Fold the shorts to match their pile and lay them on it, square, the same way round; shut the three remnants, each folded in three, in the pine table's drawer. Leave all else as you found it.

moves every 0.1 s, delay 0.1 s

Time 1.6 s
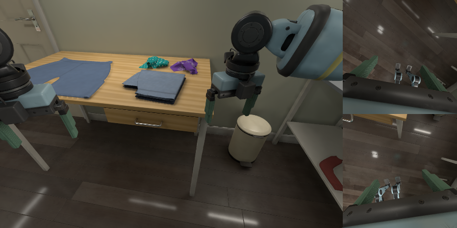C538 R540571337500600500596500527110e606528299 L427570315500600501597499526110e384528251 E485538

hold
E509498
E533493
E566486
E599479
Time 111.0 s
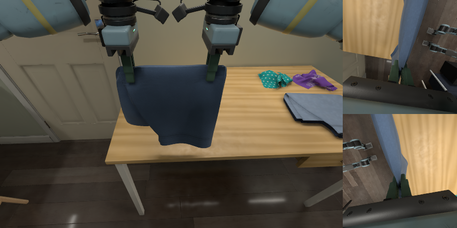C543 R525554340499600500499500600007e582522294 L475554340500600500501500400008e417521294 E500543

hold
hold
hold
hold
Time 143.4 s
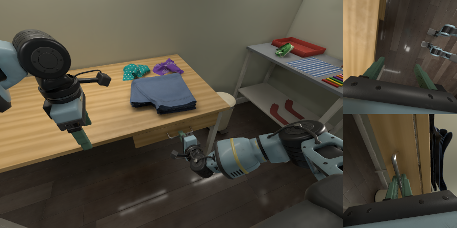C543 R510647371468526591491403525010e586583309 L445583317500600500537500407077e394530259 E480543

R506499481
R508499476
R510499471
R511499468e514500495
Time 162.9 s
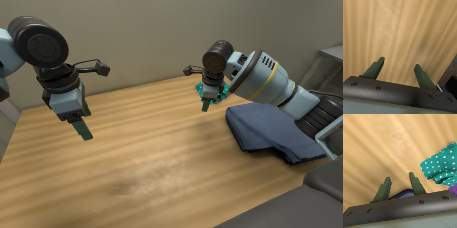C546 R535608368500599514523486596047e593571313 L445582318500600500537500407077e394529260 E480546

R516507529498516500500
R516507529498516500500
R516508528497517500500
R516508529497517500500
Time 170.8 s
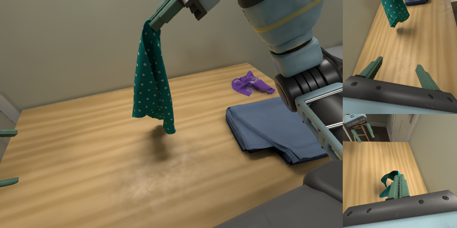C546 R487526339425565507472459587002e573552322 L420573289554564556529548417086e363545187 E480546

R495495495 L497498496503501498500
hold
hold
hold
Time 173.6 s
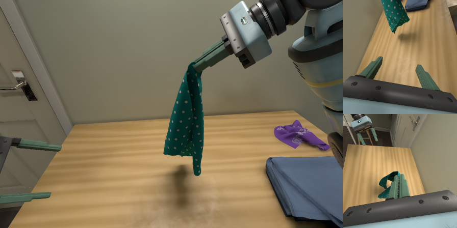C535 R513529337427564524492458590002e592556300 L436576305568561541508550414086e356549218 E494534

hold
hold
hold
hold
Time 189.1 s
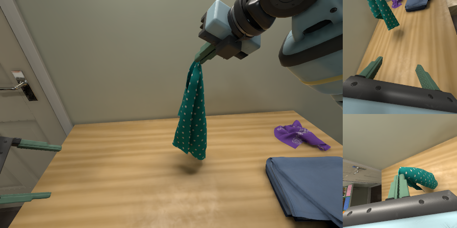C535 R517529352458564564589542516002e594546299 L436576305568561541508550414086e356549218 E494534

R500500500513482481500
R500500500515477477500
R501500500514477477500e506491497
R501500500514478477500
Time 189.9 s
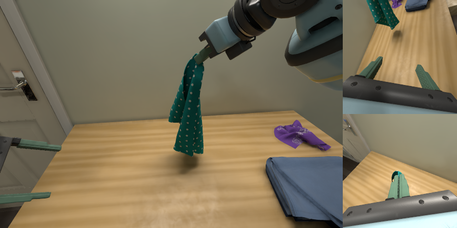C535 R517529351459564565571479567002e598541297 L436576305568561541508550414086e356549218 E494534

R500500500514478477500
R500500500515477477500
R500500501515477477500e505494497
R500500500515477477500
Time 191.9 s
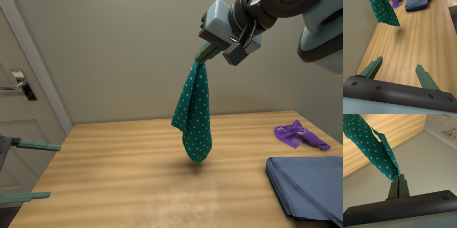C535 R517529351458564564411458484002e603532293 L436576305568561541508550414086e356549218 E494534

hold
hold
hold
hold
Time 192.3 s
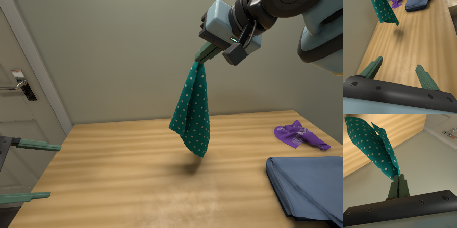C535 R517529351458564564411457485002e603532293 L436576305568561541508550414086e356549218 E494534

hold
hold
hold
hold
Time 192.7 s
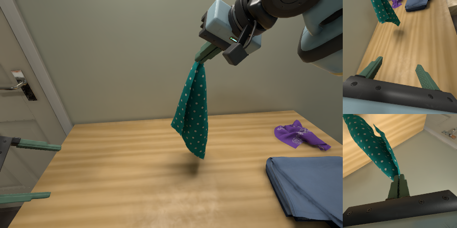C535 R517529351458564564411457485002e603532293 L436576305568561541508550414086e356549218 E494534

hold
hold
hold
hold
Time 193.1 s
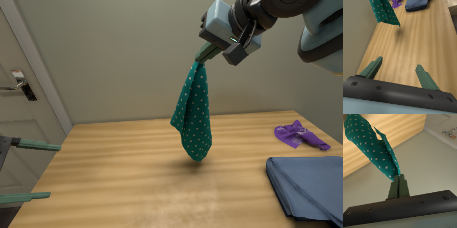C535 R517529351458564564411457485002e603532293 L436576305568561541508550414086e356549218 E494534

hold
hold
hold
hold
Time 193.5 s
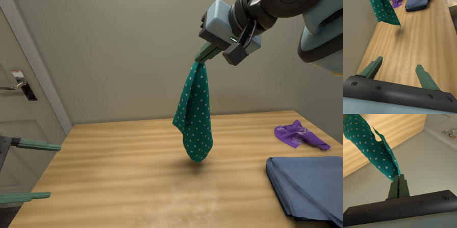C535 R517529351458564564411457485002e603532293 L436576305568561541508550414086e356549218 E494534

hold
hold
hold
hold
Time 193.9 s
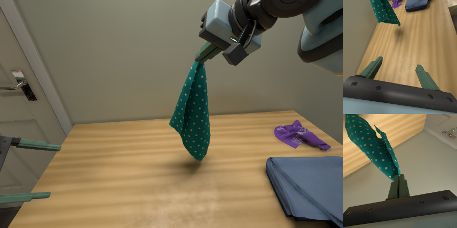C535 R517529351458564564411457485002e603532293 L436576305568561541508550414086e356549218 E494534

hold
hold
hold
hold
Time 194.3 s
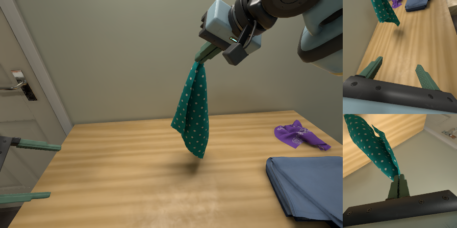C535 R517529351458564564411457485002e603532293 L436576305568561541508550414086e356549218 E494534

hold
hold
hold
hold
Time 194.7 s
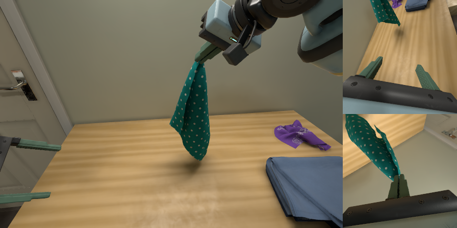C535 R517529351458564564411457485002e603532293 L436576305568561541508550414086e356549218 E494534

hold
hold
hold
hold
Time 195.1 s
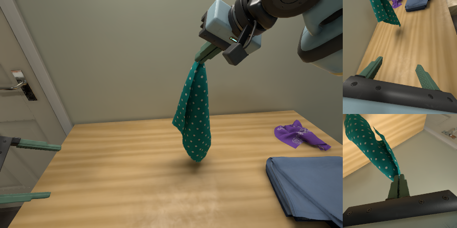C535 R517529351458564564411457485002e603532293 L436576305568561541508550414086e356549218 E494534

hold
hold
hold
hold
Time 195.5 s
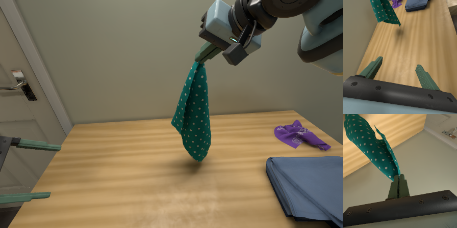C535 R517529351458564564411457485002e603532293 L436576305568561541508550414086e356549218 E494534

hold
R499499501500503500500 L511502507501494496497
R497499501500505500500 L521503514501489492500
R496500501501506499500 L526503516502487491495e503501517
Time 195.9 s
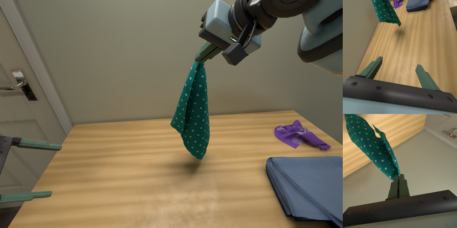C535 R517529352459564565411457486002e602532293 L437576306567559544512550414084e356550219 E494534

R497500501501507499500 L525503516502486491491e502500516
R497500501500507500500 L525502515502486490500
R498501501500506500500 L524503514502487491495
R498501501500506500500 L524503514502487491500e507518524
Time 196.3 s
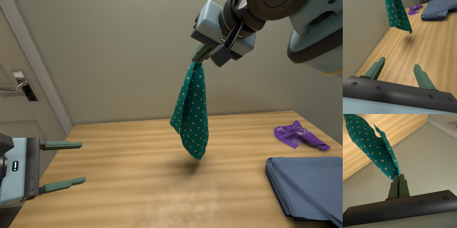C535 R515529352466564569410458495002e599530295 L448578313565549558535549420074e357551227 E494534

R497499501500507500500 L523502514502487491496e509526525
R497499500500507500500 L523503515502487490500e513531527
R497499500500507500500 L523502516503486490495
R497500501500507500500 L524502516503486490500
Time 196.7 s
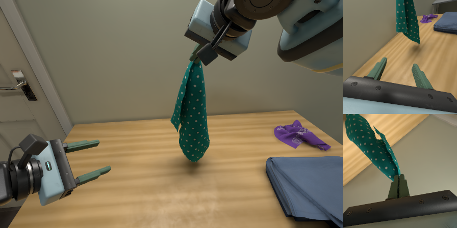C535 R514529352473564572410458503002e596528295 L459579318559539571555545429065e361560237 E494534

R497501501500507500500 L525502515502486490495
R497500501500507499500 L524502515502486490500
R497500500500507500500 L524502515503486490496
R497500500500507500500 L524503515503486491500
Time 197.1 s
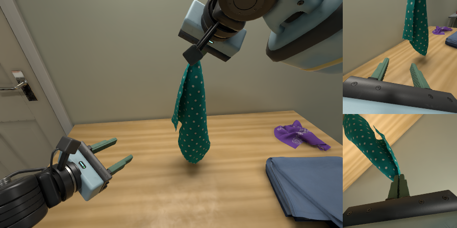C535 R512529353482564575410458514002e591526297 L470580326547527584576535446051e376581253 E494534

R498500501500507500500 L524503514502486491495e540533524
R497500501500507500500 L524503514502487490500e542530521
R497500501500507500500 L524504514502487490496e544529518
R497500500500506500500 L524504513502486491500
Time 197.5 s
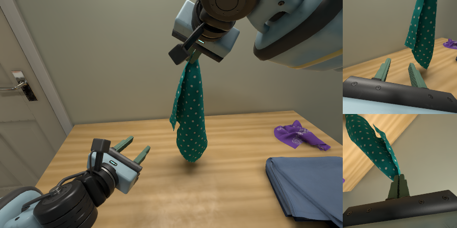C535 R512529353488564576412457522002e588524297 L479581331534519592589526462046e389591260 E494534

R497500500500507500500 L524503513503486491495
R498500500500507500500 L524503513503487491500
R497500500500507500500 L523503513502487490496
R497500500500507500500 L523503513502486490500e548512508
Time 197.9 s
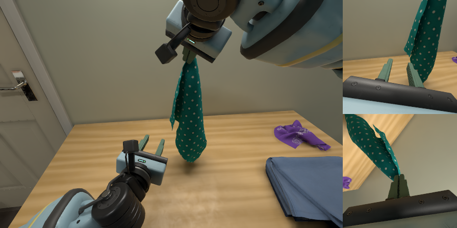C535 R510529353497564577415457532002e582522298 L490583338515512598598512483033e415604266 E494534

R497500500500507500500 L523504513502486490500e547508507
R498500500500505500500 L516502509502491494500
L507501503
L500500500500499499500
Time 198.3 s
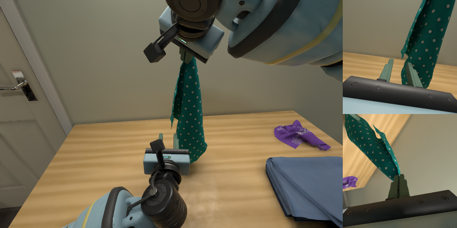C535 R509529353503564577418457538002e579521299 L498584342501509600600500499033e428606268 E494534

hold
hold
hold
hold
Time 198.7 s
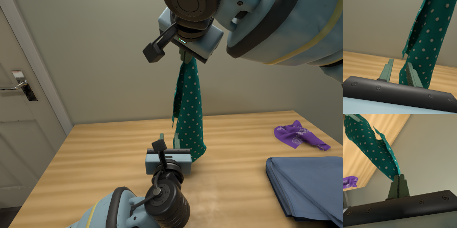C535 R509529353503564577418457538002e579521299 L498584342500509600600500500033e429606268 E494534

hold
hold
hold
hold
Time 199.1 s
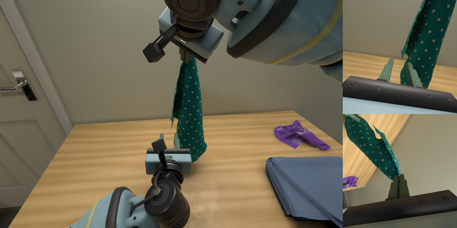C535 R509529353503564577418457538002e579521299 L498584342500509600600500500033e429606268 E494534

hold
hold
hold
hold
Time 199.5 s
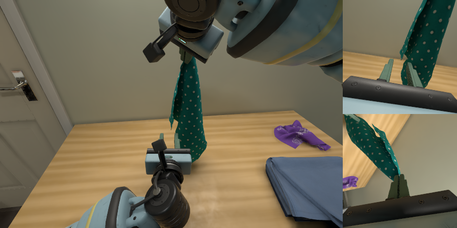C535 R509529353503564577418457538002e579521299 L498584342500509600600500500033e429606268 E494534

hold
hold
hold
hold
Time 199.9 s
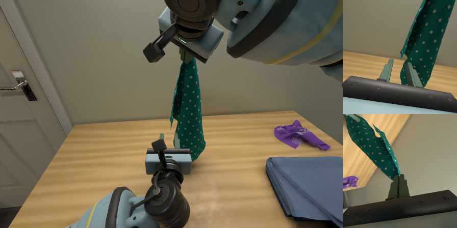C535 R509529353503564577418457538002e579521299 L498584342500509600600500500033e429606268 E494534

hold
hold
hold
hold
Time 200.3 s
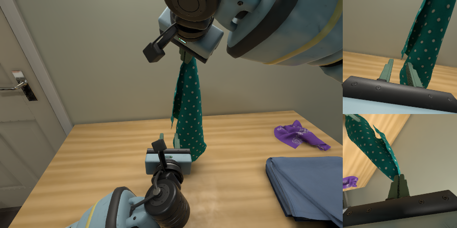C535 R509529353503564577418457538002e579521299 L498584342500509600600500500033e429606268 E494534

hold
hold
hold
hold
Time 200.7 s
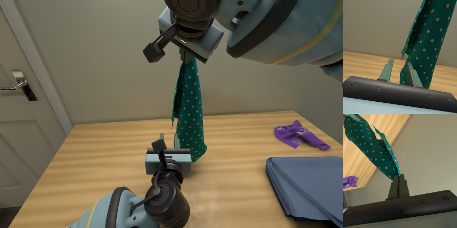C535 R509529353503564577418457538002e579521299 L498584342500509600600500500033e429606268 E494534

hold
hold
hold
hold
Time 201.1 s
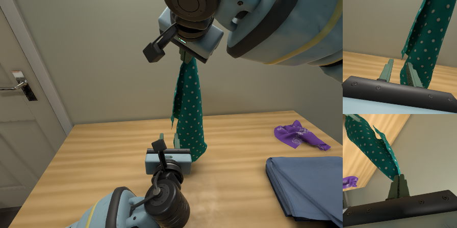C535 R509529353503564577418457538002e579521299 L498584342500509600600500500033e429606268 E494534

hold
L502501509
L503501518500500500497
L503501522
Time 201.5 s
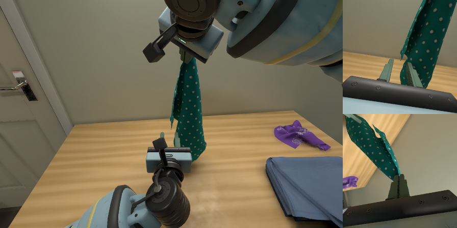C535 R509529353503564577418457538002e579521299 L499584345500509600600500500033e429606269 E494534

L502501521
L502501518
L501500514e501493506
L500500513
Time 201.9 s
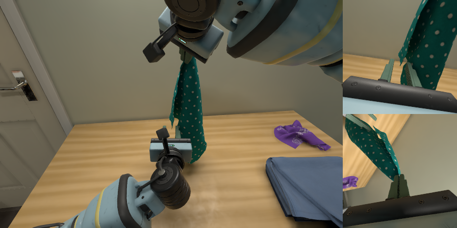C535 R509529353503564577418457538002e579521299 L500585353500509600600500500030e432604271 E494534

L500500512
L501500512500500500497
L501500512
L500500507
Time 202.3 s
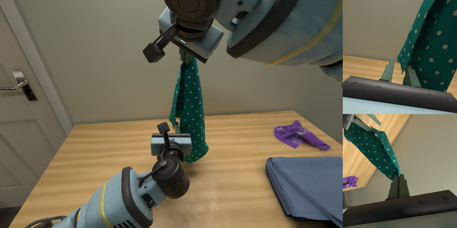C535 R509529353503564577418457538002e579521299 L500585359500509600600500500027e432602273 E494534

hold
hold
L500500500500500500473
hold
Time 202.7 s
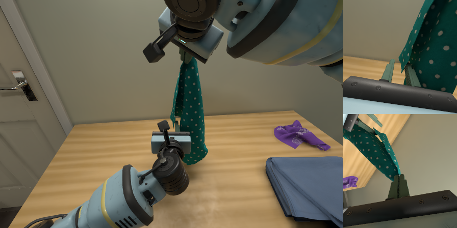C535 R509529353503564577418457538002e579521299 L500585360500509600600500500021e433601273 E494534

hold
hold
hold
hold
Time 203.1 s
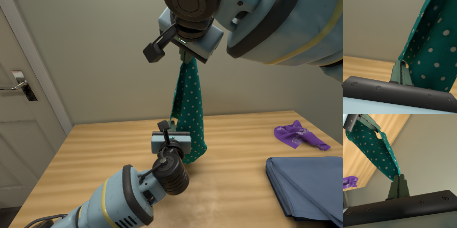C535 R509529353503564577418457538002e579521299 L500585360500509600600500500002e433601273 E494534

hold
hold
hold
R504501494496502504500 L493497492496505505500
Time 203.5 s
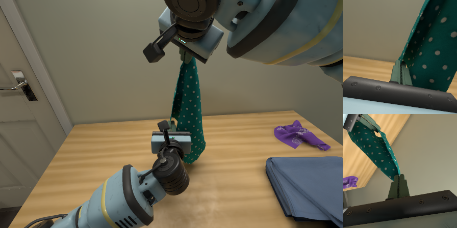C535 R509529353503564577418457538002e579521299 L500585360500509600600500500002e433601273 E494534

R507502487492504507500 L487494484492509509500
R508502484490504509500e512495496 L483492481491511510500e465488503
R508502483490504509500e514490493 L484491481491511510500
R509502484491504509500e514496495 L485491481490511511500
